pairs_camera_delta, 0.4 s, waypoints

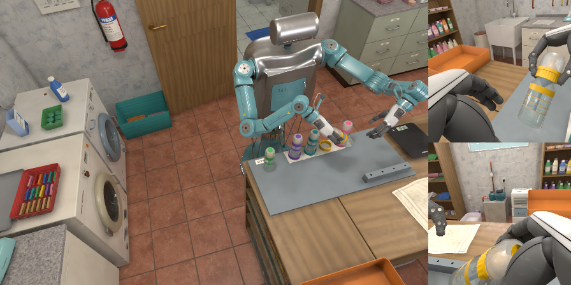R 550 -34 1194, 78 32 54, 14 75 -65, 39, tips 16 19 124, 22 72 125, 4 73 125. L 697 -66 1187, -43 40 81, 40 -73 56, 70, tips 15 -4 125, 21 -89 125, 5 -89 125. Base. Camera 2063, -9 -64 -76

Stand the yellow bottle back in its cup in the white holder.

R: position x=+24 y=-15 z=+18 rotation rx=-3.9 ry=-18.6 rz=+10.8 grip=-15 thumb thumb_x=+2 thumb_y=+22 thumb_z=-5 index index_x=-1 index_y=-14 index_z=-4 middle middle_x=+1 middle_y=-8 middle_z=-3 | L: position x=+29 y=-11 z=+22 rotation rx=-7.6 ry=+23.9 rz=+6.6 grip=-1 thumb thumb_x=+0 thumb_y=+0 thumb_z=+0 index index_x=+0 index_y=+0 index_z=+0 middle middle_x=+0 middle_y=+0 middle_z=+0 | base forward=+0 left=+0 turn_left=+0.0
